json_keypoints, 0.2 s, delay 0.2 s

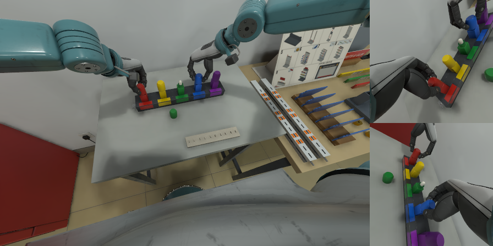R 552 -167 95, -1 -1 -100, 68 73 -1, 21, tips 14 30 124, 24 66 125, 6 66 125. L 552 60 96, 0 0 -100, -92 39 0, 21, tips 16 -28 124, 24 -64 125, 6 -63 125. Base. Camera 185 -16 423, 48 -12 -87, -25 -97 0
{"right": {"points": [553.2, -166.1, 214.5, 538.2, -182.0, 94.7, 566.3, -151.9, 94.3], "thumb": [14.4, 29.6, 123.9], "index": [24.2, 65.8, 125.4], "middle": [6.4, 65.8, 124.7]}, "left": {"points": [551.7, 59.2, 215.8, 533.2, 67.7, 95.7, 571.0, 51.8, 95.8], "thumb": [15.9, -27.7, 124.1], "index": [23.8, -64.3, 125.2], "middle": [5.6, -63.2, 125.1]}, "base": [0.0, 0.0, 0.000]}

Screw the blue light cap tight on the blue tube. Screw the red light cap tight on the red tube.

{"right": {"points": [553.0, -167.1, 214.3, 539.0, -170.5, 94.4, 564.5, -164.3, 94.2], "thumb": [17.3, 51.4, 116.7], "index": [22.2, 53.9, 122.1], "middle": [6.1, 56.0, 120.9]}, "left": {"points": [552.0, 58.9, 215.7, 544.2, 70.3, 95.8, 559.8, 49.1, 95.7], "thumb": [17.6, -50.6, 116.9], "index": [21.8, -52.3, 121.3], "middle": [5.5, -52.8, 121.1]}}
